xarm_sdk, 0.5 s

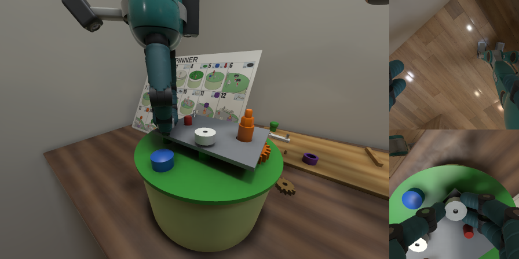R 378 -24 153, -1 1 -100, 100 -5 -1, 14, tips 0 -16 145, 12 15 146, -12 15 146. L 233 419 302, 1 0 -100, -1 -100 0, 112, tips 0 65 146, 12 -64 147, -12 -64 147. Base. Head -14 24. Camera 198 -22 216, 89 -22 -41, -24 -97 0
right.set_servo_cartesian([378.0, -23.9, 152.8, -179.6, -0.5, 87.1])
right.set_gripper_position(95)
right.move_thumb(0.0, -16.4, 144.6)
right.move_index(11.5, 14.7, 145.6)
right.move_middle(-11.5, 15.1, 145.9)
left.set_servo_cartesian([233.2, 419.4, 301.8, -179.8, -0.8, -0.5])
left.set_gripper_position(758)
left.move_thumb(0.0, 65.5, 145.8)
left.move_index(11.5, -63.9, 146.9)
left.move_middle(-11.5, -64.1, 146.8)
base.move(0.0, 0.0, 0.0)
head.move(-14.0, 24.1)

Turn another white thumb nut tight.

right.set_servo_cartesian([378.3, -22.9, 152.7, -179.2, 0.0, 25.7])
right.set_gripper_position(0)
right.move_thumb(0.0, -6.3, 140.4)
right.move_index(11.5, 7.0, 142.7)
right.move_middle(-11.5, 6.6, 143.8)
left.set_servo_cartesian([233.2, 419.2, 301.9, -179.8, -0.8, -0.5])
left.move_thumb(0.0, 66.4, 146.0)
left.move_index(11.5, -64.3, 147.1)
left.move_middle(-11.5, -64.5, 146.9)
base.move(-0.1, 0.0, 0.0)
